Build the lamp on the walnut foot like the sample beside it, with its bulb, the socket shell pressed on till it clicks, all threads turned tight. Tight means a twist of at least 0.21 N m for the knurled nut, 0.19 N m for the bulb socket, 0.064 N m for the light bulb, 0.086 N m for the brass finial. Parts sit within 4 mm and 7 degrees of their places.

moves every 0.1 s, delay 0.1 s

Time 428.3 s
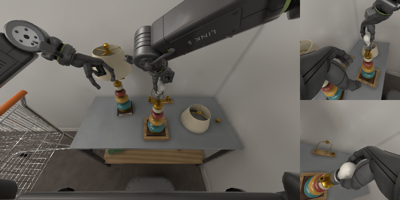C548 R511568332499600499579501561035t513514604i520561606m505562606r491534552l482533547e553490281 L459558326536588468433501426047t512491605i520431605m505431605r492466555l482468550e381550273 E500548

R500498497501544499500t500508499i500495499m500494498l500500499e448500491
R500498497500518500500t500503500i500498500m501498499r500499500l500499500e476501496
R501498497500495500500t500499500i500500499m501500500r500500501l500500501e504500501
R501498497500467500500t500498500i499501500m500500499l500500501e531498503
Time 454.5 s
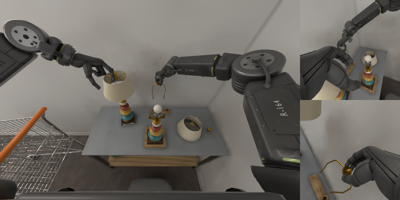C548 R516605382501600502457499590017t513524604i520554605m505553605r492536547l482535543e575533306 L459558326536588468433501426047t512491605i520431605m505431605r492466555l482468550e380550273 E500548

R492467438500496501500
R492466438500496501500
R493466438500497501500
R494464438500497501500
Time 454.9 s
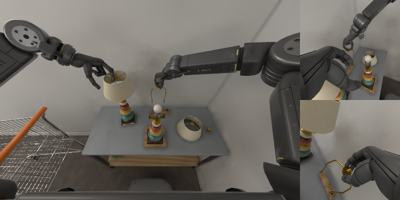C548 R513594360500600503453497588017t513524604i520554605m505553605r492536547l482535543e584524300 L459558326536588468433501426047t512491605i520431605m505431605r492466555l482468550e380550273 E500548

R495463439
R496462440
R497463443500499501500e514474475
R498467448i498491497m500494498
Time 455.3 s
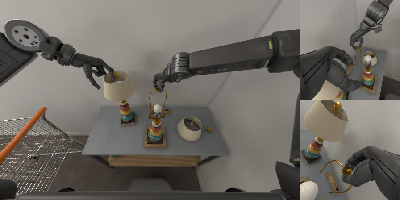C548 R512584345499600504452496588017t513524604i520554605m505553605r492536547l482535543e590516292 L459558326536588468433501426047t512491605i520431605m505431605r492466555l482468550e380550273 E500548

R499480459
R500495470
R500503483
hold
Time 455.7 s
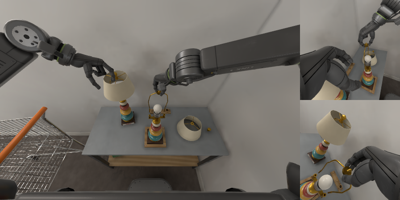C548 R511578332498600504452496587017t512524604i519554605m505553605r492536547l482535543e592512288 L459558326536588468433501426047t512491605i520431605m505431605r492466555l482468550e380550274 E500548

hold
R501500498
hold
hold
